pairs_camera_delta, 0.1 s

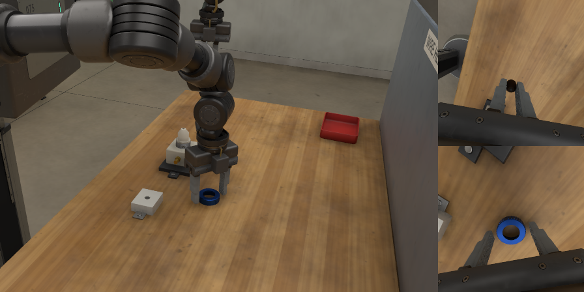R -22 107 982, -6 88 47, 84 -21 50, 64. L -29 -239 1256, -6 88 47, 99 10 -6, 17. Base. Camera 575, 6 -88 -47

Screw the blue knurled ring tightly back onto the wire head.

R: position x=+0 y=+5 z=+2 rotation rx=+0.0 ry=+0.1 rz=-0.2 | L: position x=+0 y=+0 z=+0 grip=-6 | base forward=+0 left=+0 turn_left=+0.0
